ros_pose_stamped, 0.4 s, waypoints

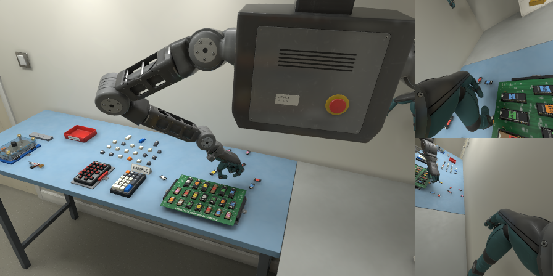R 353 -381 308, 1 0 -100, 64 77 0, 96, tips 15 -12 123, 21 106 124, 4 106 125, -13 107 122. L 215 197 47, -1 0 -100, -48 88 0, 12, tips 18 -28 107, 18 -66 108, 7 -44 74, -10 -41 66. Base. Camera -721 81 803, 83 19 -52, 23 -97 1
right_pose: {position: {x: 0.3526, y: -0.3815, z: 0.3078}, orientation: {x: 0.342, y: 0.940, z: 0.000, w: 0.006}}
right_gripper: {position: 0.0960}
right_thumb: {thumb_x: 0.0149, thumb_y: -0.0120, thumb_z: 0.1231}
right_index: {index_x: 0.0211, index_y: 0.1056, index_z: 0.1242}
right_middle: {middle_x: 0.0040, middle_y: 0.1063, middle_z: 0.1253}
right_ring: {ring_x: -0.0125, ring_y: 0.1067, ring_z: 0.1216}
left_pose: {position: {x: 0.2154, y: 0.1967, z: 0.0468}, orientation: {x: 0.248, y: -0.969, z: -0.001, w: 0.005}}
left_gripper: {position: 0.0125}
left_thumb: {thumb_x: 0.0175, thumb_y: -0.0277, thumb_z: 0.1065}
left_index: {index_x: 0.0175, index_y: -0.0664, index_z: 0.1077}
left_middle: {middle_x: 0.0066, middle_y: -0.0439, middle_z: 0.0745}
left_ring: {ring_x: -0.0100, ring_y: -0.0406, ring_z: 0.0657}
base: {forward: 0.0000, left: 0.0000, turn_left: 0.000}

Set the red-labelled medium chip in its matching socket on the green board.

right_pose: {position: {x: 0.3525, y: -0.3816, z: 0.3076}, orientation: {x: 0.342, y: 0.940, z: -0.001, w: 0.005}}
left_pose: {position: {x: 0.3158, y: 0.2214, z: 0.0435}, orientation: {x: 0.485, y: -0.875, z: 0.001, w: 0.001}}
left_thumb: {thumb_x: 0.0174, thumb_y: -0.0283, thumb_z: 0.1061}
left_index: {index_x: 0.0174, index_y: -0.0667, index_z: 0.1079}
left_middle: {middle_x: 0.0066, middle_y: -0.0437, middle_z: 0.0741}
left_ring: {ring_x: -0.0100, ring_y: -0.0406, ring_z: 0.0658}
